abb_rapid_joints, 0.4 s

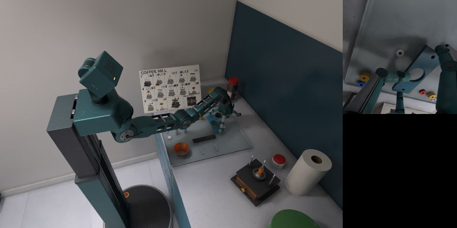R joints -19 64 49 -9 -81 -165, 667 188 38, -13 -1 -99, -99 -5 13, 116, tips 0 17 132, 79 46 150, -78 45 150. Torso joints 592. Base. Camera 191 -666 991, 13 72 -68, 98 -21 -4
MoveAbsJ [-18.8,63.8,49.1,-8.7,-81.4,-165.5], vmax, fine, tool0;
g_MoveTo 116.3;
Set_thumb [0.0,17.4,131.9];
Set_index [79.1,45.7,149.6];
Set_middle [-78.4,45.3,150.0];
Set_torso [591.7];
Set_base [0.0,0.0,0.0];

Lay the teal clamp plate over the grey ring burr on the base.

MoveAbsJ [-13.4,61.4,70.6,-10.7,-96.7,-166.4], vmax, fine, tool0;
g_MoveTo 101.6;
Set_thumb [0.0,16.7,131.6];
Set_index [65.4,37.8,155.5];
Set_middle [-63.7,37.0,156.1];
